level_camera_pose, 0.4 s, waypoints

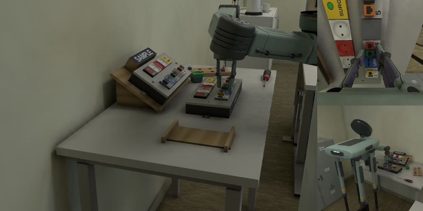R 239 389 1268, 0 100 0, 94 0 -35, 30. Base. Camera 464, -1 35 94, 100 1 0
R560597567500600500594500465030 B500500500

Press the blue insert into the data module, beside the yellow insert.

R557590580500600500588500452037
